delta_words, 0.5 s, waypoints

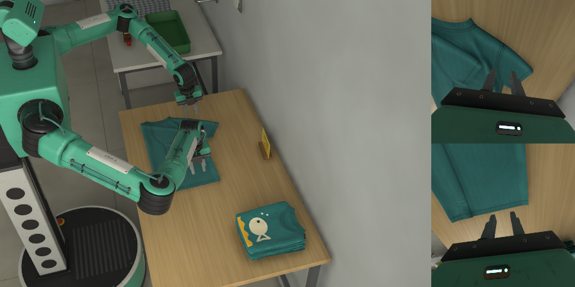R -101 1353 1264, 7 100 2, 96 -8 26, 32. L -139 1354 1602, 8 100 3, 96 -9 26, 32. Base. Camera 1438, -2 69 72, 100 3 0

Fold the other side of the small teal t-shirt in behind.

R right 56 down 31 away 17 tipnear 1 tipleft 4 close 3 L right 83 down 29 away 4 tipnear 1 tipleft 4 B500499499
